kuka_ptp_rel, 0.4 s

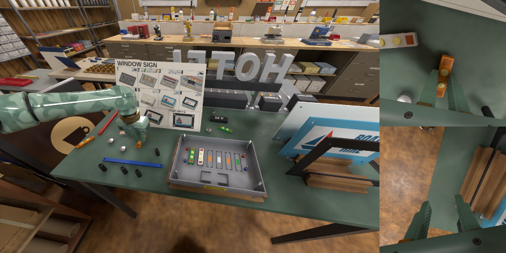R joints 112 112 -85 126 -133 133 -145, 277 -500 142, 0 0 -100, 93 36 0, 40. L joints 104 40 -105 92 119 -92 69, 545 219 17, 0 0 -100, -15 -99 0, 17. Torso joints 258. Base. Head 0 44. Camera 182 0 447, 72 0 -70, 0 -100 0

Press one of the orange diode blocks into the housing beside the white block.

L: PTP_REL {A1 4.67, A2 0.26, A3 0.45, A4 1.35, A5 5.24, A6 -4.33, A7 2.22}
L: GRIP(0.0)
